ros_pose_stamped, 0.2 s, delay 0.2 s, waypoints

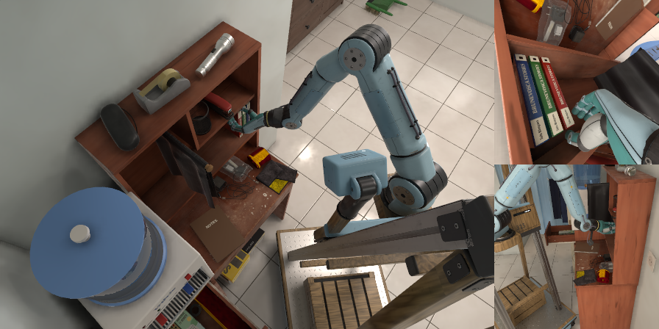R 622 461 341, 71 70 0, -55 55 -63, 33, tips 15 23 124, 21 71 125, 4 71 125, -12 71 122, -28 73 109. Camera -136 462 1357, 46 -2 -89, -8 -100 -2
pose: {position: {x: 0.6219, y: 0.4605, z: 0.3412}, orientation: {x: -0.473, y: 0.527, z: 0.034, w: 0.705}}
gripper: {position: 0.0328}
thumb: {thumb_x: 0.0151, thumb_y: 0.0231, thumb_z: 0.1242}
index: {index_x: 0.0210, index_y: 0.0709, index_z: 0.1253}
middle: {middle_x: 0.0041, middle_y: 0.0708, middle_z: 0.1249}
ring: {ring_x: -0.0124, ring_y: 0.0712, ring_z: 0.1217}
little: {little_x: -0.0276, little_y: 0.0733, little_z: 0.1092}

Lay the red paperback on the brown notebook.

pose: {position: {x: 0.6294, y: 0.4673, z: 0.3331}, orientation: {x: -0.472, y: 0.527, z: 0.034, w: 0.705}}
thumb: {thumb_x: 0.0146, thumb_y: 0.0224, thumb_z: 0.1245}
index: {index_x: 0.0209, index_y: 0.0707, index_z: 0.1252}
middle: {middle_x: 0.0041, middle_y: 0.0700, middle_z: 0.1249}
ring: {ring_x: -0.0125, ring_y: 0.0711, ring_z: 0.1217}
little: {little_x: -0.0276, little_y: 0.0735, little_z: 0.1091}
